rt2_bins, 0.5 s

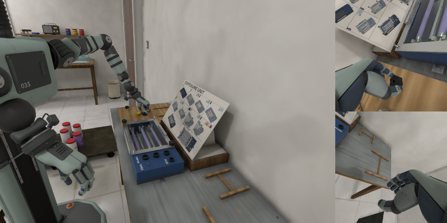R 444 -250 1040, 0 0 -100, 100 0 0, 35, tips 12 15 104, 17 62 105, 3 63 105, -10 63 102. L 382 496 878, 0 0 -100, -100 -6 0, 11, tips 13 -23 104, 13 -55 105, 6 -37 53, -8 -35 47. Base. Camera 695 -518 1376, -14 90 -42, 99 17 4

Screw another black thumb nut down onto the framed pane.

0 128 128 128 128 128 128 145 128 128 128 128 128 128 128 128 128 128 128 128 186 88 156 128 128 128 255 128 128 128 128 128 128 128 128 128 128 128 128 128 128 128
